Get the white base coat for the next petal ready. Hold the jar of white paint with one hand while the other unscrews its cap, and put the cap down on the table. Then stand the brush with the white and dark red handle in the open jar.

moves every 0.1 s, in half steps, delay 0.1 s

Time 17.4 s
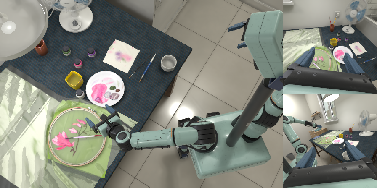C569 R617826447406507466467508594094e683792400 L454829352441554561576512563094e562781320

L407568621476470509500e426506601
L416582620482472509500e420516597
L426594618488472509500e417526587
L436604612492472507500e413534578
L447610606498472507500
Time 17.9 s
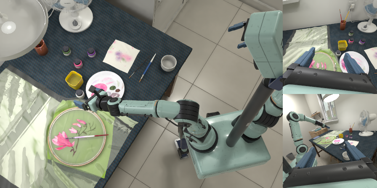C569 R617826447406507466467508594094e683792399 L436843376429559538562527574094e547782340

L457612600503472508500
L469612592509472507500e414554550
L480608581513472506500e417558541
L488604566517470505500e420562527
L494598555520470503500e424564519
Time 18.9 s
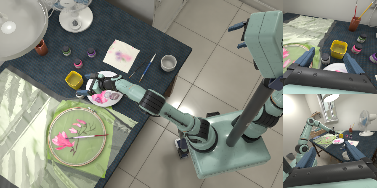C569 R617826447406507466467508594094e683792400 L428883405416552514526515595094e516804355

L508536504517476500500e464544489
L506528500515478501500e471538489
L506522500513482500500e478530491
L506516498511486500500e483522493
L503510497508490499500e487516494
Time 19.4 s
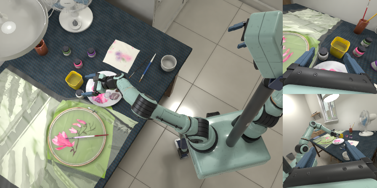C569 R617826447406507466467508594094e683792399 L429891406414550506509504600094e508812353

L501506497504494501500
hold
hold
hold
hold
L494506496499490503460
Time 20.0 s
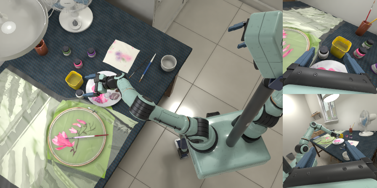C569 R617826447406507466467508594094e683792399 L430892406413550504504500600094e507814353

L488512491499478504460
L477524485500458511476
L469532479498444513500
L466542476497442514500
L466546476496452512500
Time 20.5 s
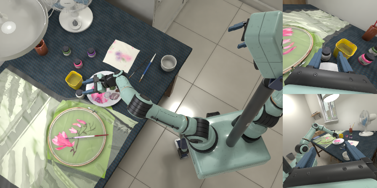C569 R617826447406507466467508594094e683792399 L426895404412546488486500599049e503822358

L468548482
L471546485499486504500
L475540490
L480536492
L485528495
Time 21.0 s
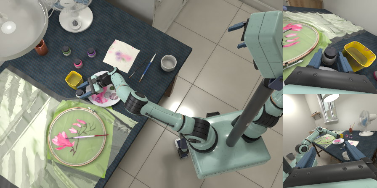C569 R617826447406507466467508594094e683792399 L420904400415541468465500594049e499837365

L490520497
L493512498
hold
hold
L500500500500500500460
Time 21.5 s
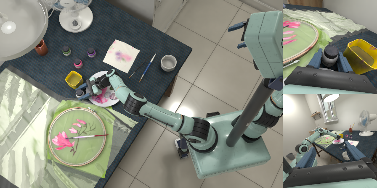C569 R617826447406507466467508594094e683792399 L418908399415541468465500594049e499840365

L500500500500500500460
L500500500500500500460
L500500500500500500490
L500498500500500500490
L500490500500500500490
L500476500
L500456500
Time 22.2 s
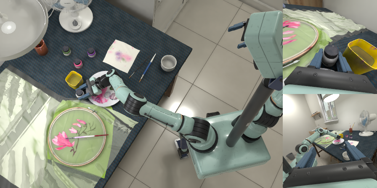C569 R617826447406507466467508594094e683792399 L418908399415541468465500594045e499840365

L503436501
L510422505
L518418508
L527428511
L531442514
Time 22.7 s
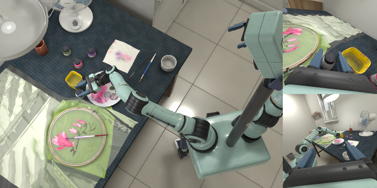C569 R617826447406507466467508594094e683792400 L419896400414541468465500594046e501831364

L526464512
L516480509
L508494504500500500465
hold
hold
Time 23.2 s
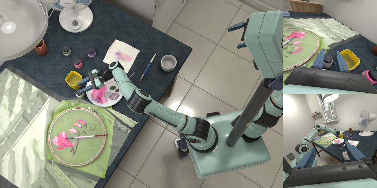C569 R617826447406507466467508594094e683792400 L423888402415541468465500594033e503825364

L500500500500500500540
L500504500500500500540
L500508500500500500540
L497522499500500500513
L495536498
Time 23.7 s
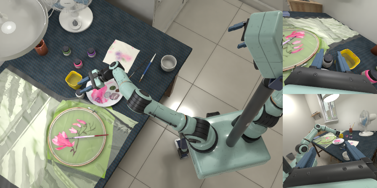C569 R617826447406507466467508594094e683792399 L423888402414541468465500594047e503826364

L490550495
L485560495
L483562493
L483560493
L483552495
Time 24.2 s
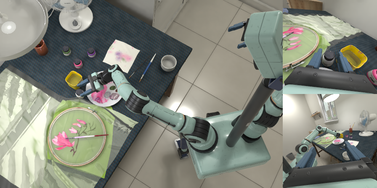C569 R617826447406507466467508594094e683792399 L421898401415541468465500594050e501832365

L485546495
L487536494
L488526496
L493518498
L496510499
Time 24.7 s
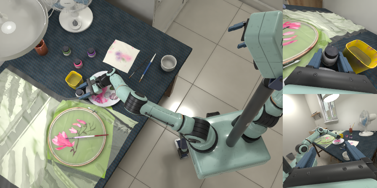C569 R617826447406507466467508594094e683792399 L418907400415541468465500594050e499839366

hold
hold
hold
L500500500498500501460
L500500500498500501460
L500500500500500500460
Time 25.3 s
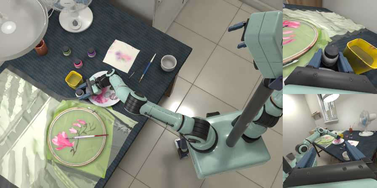C569 R617826447406507466467508594094e683792399 L418908400414541468465500594045e499840366

L500500500500500500490
L500494500500500500490
L500486500500500500490
L500466500
L503446501
L508428504
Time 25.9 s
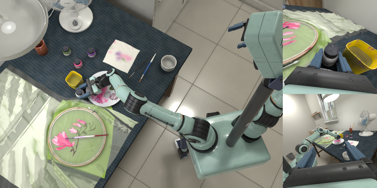C569 R616826447406507466467508594094e683792399 L418906400414541468465500594045e499839366

L515416505
L522420509
L528432513
L528454513
L520474510
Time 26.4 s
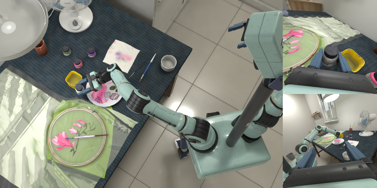C569 R617826447406507466467508594094e683792400 L421891401414541468465500594045e502828364

L510488505
hold
hold
hold
L518496508500508500500
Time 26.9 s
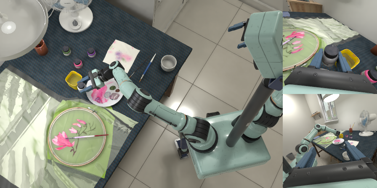C569 R617826447406507466467508594094e683792399 L423888402414541468465500594045e504825365

L539494520500520500500e510468481
L578488540500542500500e525438470
L611486556500560500500e538418463
L640488569500574500500
L654492574500580500500
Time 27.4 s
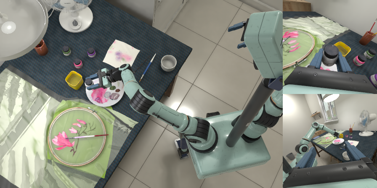C569 R616826447406507466467508594094e683792399 L436886409409540489488500599045e507817361

R498502501499500498500 L664496579499584498500
R490506502500500494460 L669498579499586498500
R470516505501502478460 L671500581499586498500
R446528509501502461465 L671502581499588498500
R418542515501504442500 L674502582500588500500
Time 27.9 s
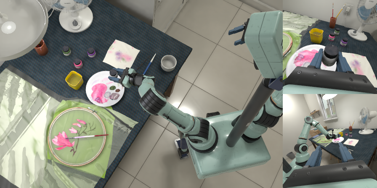C569 R614827448407513466467511594050e682792400 L469885424418540541545500589045e517802356

R399554520501508427500 L674502582500590500500e517482488
R389564521502512418500 L677502583500590500500e505492490
R387566524506516415500 L677504583500590500500e495502493
R388566525507520414500 L678504581500590500500
R391568527510522416500 L680506580500590500500
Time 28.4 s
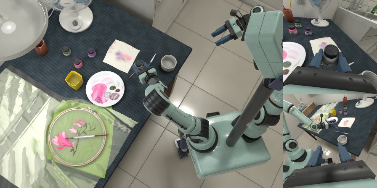C569 R594839451424558471482524595050e675792403 L504886440457541580588500547045e521798354

R391568529513526417500 L679506578500592500500
R395572527515528418500 L676508577502590499500
R399576528518530419500 L671510574502588499500
R405580526520530420500 L666510570502584499500
R414586522522528426500 L646510562500576500500
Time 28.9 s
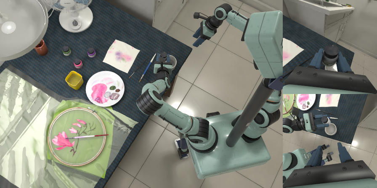C569 R573853457464592486511519598050e652797413 L540888455511541591599500488045e514805356

R428588518521526435500 L621510552500562500500
R445584513515518454500 L583506536501544502500
R463576509511512471500 L549504523503526501500e471560515
R479556506
R490536502 L508500505
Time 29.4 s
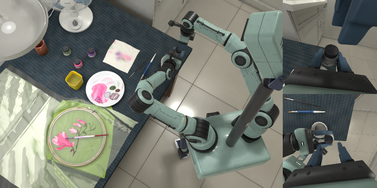C569 R560870461498600499529501596050e621811415 L560889463542541581589500454045e505821362

L501498504500502500500
L501500502
R500502500
hold
hold
R500504500500502500495
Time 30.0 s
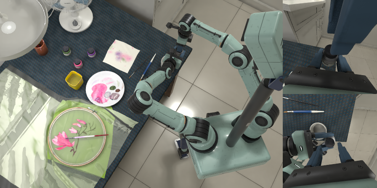C569 R559873461500600500530500596050e619813415 L561889463543541580588500452045e504823362

R500512500500504500500
R500522500500506500500
R500530500500508500500
R500534500
R500532500500506500500
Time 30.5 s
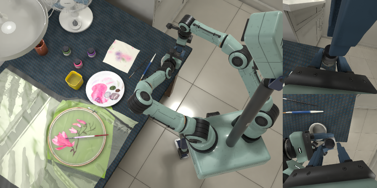C569 R559876461500600500532500595045e619814415 L561889463543541580588500452045e504823362

R500526500
R500520500
R500512500500500500500
hold
hold
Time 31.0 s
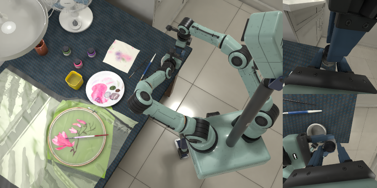C569 R559881461500600500535500594045e619814416 L561889463543541580588500452045e504823362

hold
R500500500500500500460
R500500500500500500460
R500500500500500500463
hold
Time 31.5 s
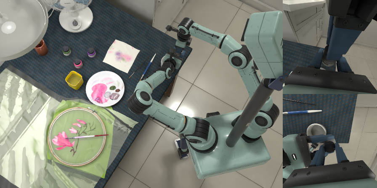C569 R559881461500600500534500594035e619814416 L561889463543541580588500452045e504823362

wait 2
R500500500500490500500 L500498500500502500500
R500498500500476500500 L500498500500504500500
R500498500500448500500 L502500499500508500500
R502500499500418500500 L504500499500514500500
R502500499500388500500 L506502498499518498500
R500498500500370500500 L504500499499520498500
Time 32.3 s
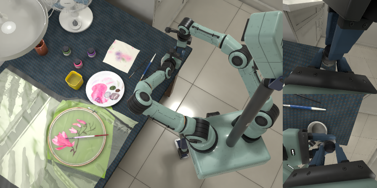C569 R559881461500600500514500599035e619815417 L560889463545541579587500451045e503825362

R500498500500358500500 L504500499499522498500
R498498501500356500500e511514519 L502500499500520500500
R500498500500354500500 L502500499500520500500
R499498498500354500500 L500500500500518500500
R500500500500352500500 L502500499500518500500
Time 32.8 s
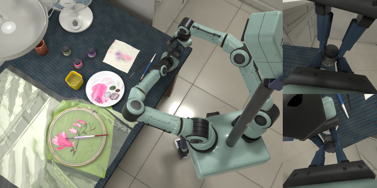C569 R559881461500600500428500569035e622816419 L561889463556541572579500439045e496841357

R499500498500352500500 L500500500500518500500e490572497
R499500498499352498500 L500500500500518500500
R500500500499354498500 L500500500500518500500
R500500500499354498500 L500500500500518500500
R502500499497354499500 L502500499500518500500
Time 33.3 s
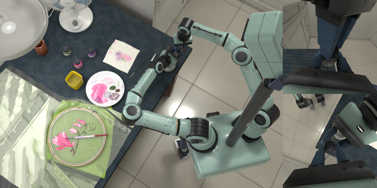C569 R559881461500600501403500474035e623819422 L561889463565541564571500429045e494855356

R502498499499352498500 L503500501500518500500
R502498499499352498500e508516516 L502500499500518500500
R502498499500354500500 L500500500500518500500e505540515
R500500500500354500500 L500500500500518500500
R502500499500354500500 L500500500500518500500
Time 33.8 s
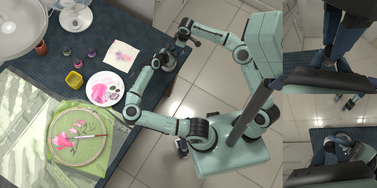C569 R559880461500600501471500404035e625821424 L562889462572541556561500421045e495863359

R502500499499352498500 L499500498499518498500
R502500499499352498500 L501500497499518498500
R500500500499352498500 L499500498499520498500
R501500502500354500500 L499500498502520499500
R501498502500354500500 L501498497502518499500
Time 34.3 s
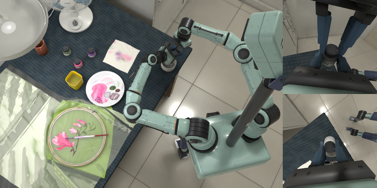C569 R559881461500600500566500425035e626824426 L562889462579541546550500413045e496868363

R503498501500354500500e506516511 L501498497500518500500
R503498501500354500500 L501498497500518500500
R501500502500354500500 L501500497500520500500
R501500502500358500500 L501500497500518500500
R500498500500374500500 L501500497500516500500
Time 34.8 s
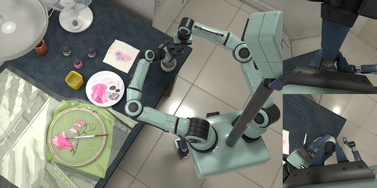C569 R559880461500600500599500517035e627827428 L562889462584541535538500408045e498870368

R500496500500396500500 L501500497500514500500
R500494500500428500500
R500494500500456500500 L500500500
R500496500500478500500
hold
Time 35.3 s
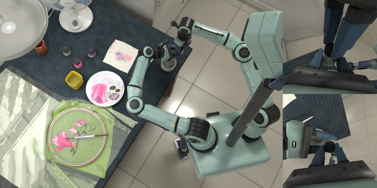C569 R559880461500600500566500575035e627828428 L562889462587541528530500405045e500870371

hold
hold
hold
R500494500
R500486500
R500474500
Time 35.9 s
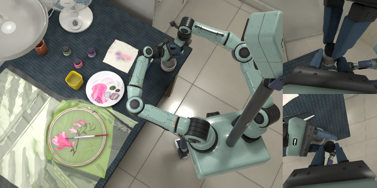C569 R559879461500600500563500578035e627827428 L562889462587541528530500405045e500870372

R500466500 L495498498500496500500
R500468500 L476496492500484500500
R502474499 L451492482500466500500e473496420
R503484501 L414490469500440500500
R503490501 L386486456500420500500
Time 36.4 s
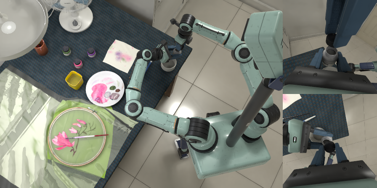C569 R559873461500600500563500578035e625826427 L558889460583541537540500409045e498870367

R503494501 L367484448502406499500
R504496501 L358482443502402499500e492390318
L358486443502402499500e515350346
R504498501 L363486443501404497500
R503498501 L363488443501404497500
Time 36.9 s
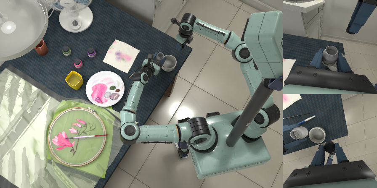C569 R560872461500600500563500578035e626825427 L531886450544541580587500452045e493853333

R504498501 L358488443501400497500
R502496499 L350490439500398500500
R501496496500502500500 L343490437501396502500
R491494480500506500500 L340492434499394503500
R477496459500512500500 L341492430499394504500
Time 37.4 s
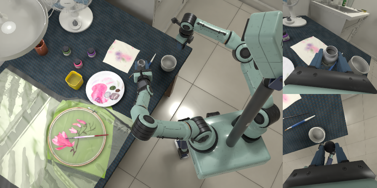C569 R561872461500600500564500577035e626825427 L502884439484541590598498518045e509811330

R456502437500516500500e481498490 L343494429499394504500
R439510420500522500500 L346494428499394504500
R428520411500524500500 L348498427499394503500
R423528411500524500500 L350502426498394501500
R424538413500524500500 L355508427499394498500
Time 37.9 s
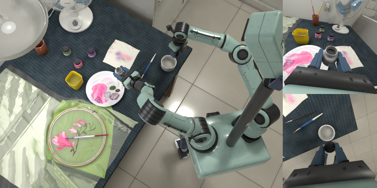C569 R550873447500600500573500568035e622824424 L471883425428540556561500579045e517801344

R425546415500524500500 L360514429499396498500
R428556419500526500500 L364522430499396498500
R431566425498526501500 L367528431499400498500
R439576431498526501500 L372540433499412496500
R447586441500524500500 L376552438499428496500
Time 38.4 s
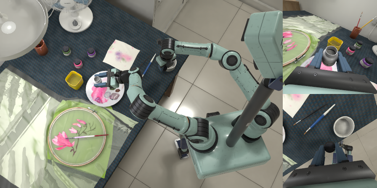C569 R535883431500600500584500554035e610828418 L441885410408540494493499600045e507814354

R457590452501524502500 L390566448499452498500
R468590465501522502500e473546495 L407574461499474498500
R479582476501518502500 L434576475
R488572485500514500500 L457570488
R494558494 L477562495
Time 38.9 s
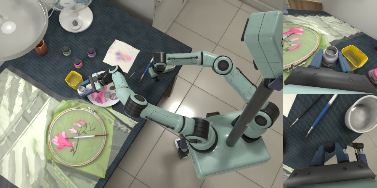C569 R528901423500600500591500541035e603836416 L421898400414540469466500594045e499833360

R499548498500506500500 L488552502
R500536500 L494542502
R500526500 L496530501
R500518500 L498522501
hold
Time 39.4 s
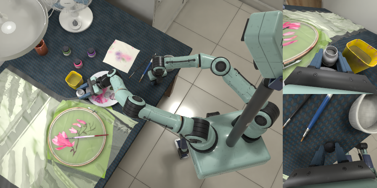C569 R527909422500600500593500538035e602841416 L419907400414541469467500594045e497841362

L498508501
R500502500500500500521 L500504500500500500510
L500502500500500500507
hold
hold
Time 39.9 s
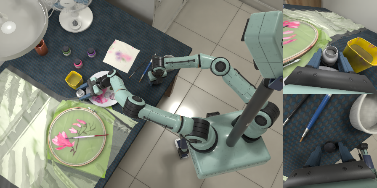C569 R527910422500600500593500538056e601841416 L419908400414541470467500594052e497842362

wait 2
R500490500 L504490501
R500476500 L510478503
R500452500502500506500 L519454506
R502432499505500513500 L527434505e510450486
R506414498511500524500 L530416489501502497500
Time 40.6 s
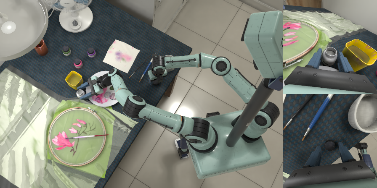C569 R527906422499600501593501538056e602840416 L421904400414541470467500594052e498840362

R511404496516500533500 L529408464501502491500
R524402489518500538500e598408531 L528416424504506482500
R536406483519500542500 L529432392506510470500
R549416478519500542500 L530454366508514463500
R556428473519500540500 L534472354508516459500
